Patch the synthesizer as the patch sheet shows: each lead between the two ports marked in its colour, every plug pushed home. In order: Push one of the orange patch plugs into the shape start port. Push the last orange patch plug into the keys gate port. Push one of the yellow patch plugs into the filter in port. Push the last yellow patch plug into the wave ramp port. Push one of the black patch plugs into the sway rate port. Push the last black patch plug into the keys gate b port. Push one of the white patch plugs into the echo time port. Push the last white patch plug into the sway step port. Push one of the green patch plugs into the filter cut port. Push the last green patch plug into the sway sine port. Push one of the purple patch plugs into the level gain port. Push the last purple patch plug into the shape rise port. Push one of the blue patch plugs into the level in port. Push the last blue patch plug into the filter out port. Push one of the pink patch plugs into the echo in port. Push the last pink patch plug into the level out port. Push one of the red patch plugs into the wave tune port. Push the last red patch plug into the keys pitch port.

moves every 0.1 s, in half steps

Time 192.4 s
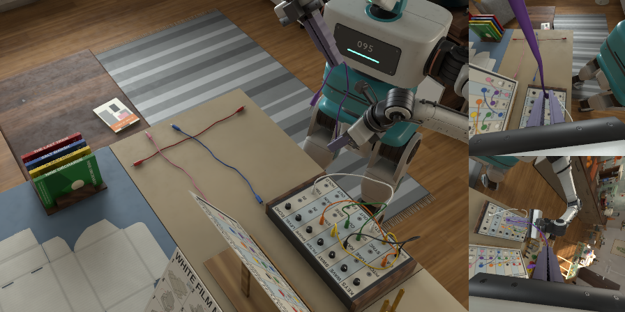C548 R555682482554571454554429454002e509670577 L564758491461586532565501576011e662718459

R500582500 L509572478501500497500
R498596501e460526524 L506590486
R498604501 L503602496
R500608500 L500604500
R500608500 L499604498e502534504
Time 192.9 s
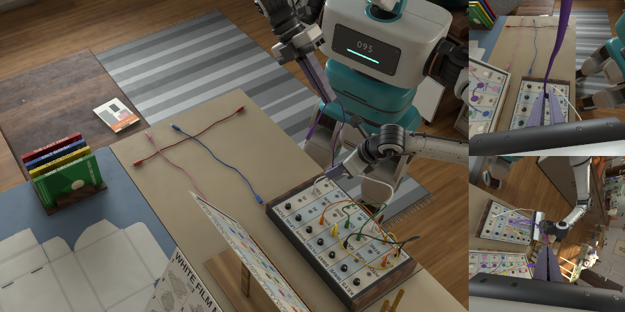C548 R555707481554571454554429454002e498679582 L565782488462586533565500576011e666730460

R500606500 L500604500
R499606503 L500596500
R501600502 L500574500
R500588500 L500550500
R498564501 L500532500
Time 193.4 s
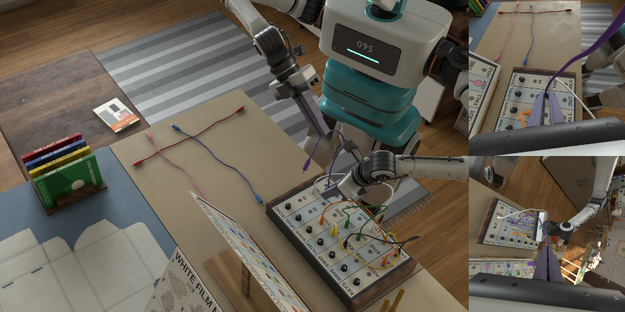C548 R555737482554571454554429454002e491688582 L565806488462586533565500576011e666738461

R498538501 L500518500
R500516500 L500506500
L500500500499500498500
hold
R500500500 L500500500
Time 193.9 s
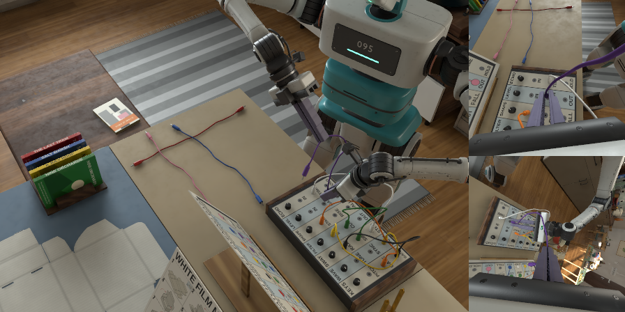C548 R555740482554571454554429454002e490690582 L565807488462587532565500576011e665739461

hold
hold
L500502500
L500504500
L500508500
L500512500
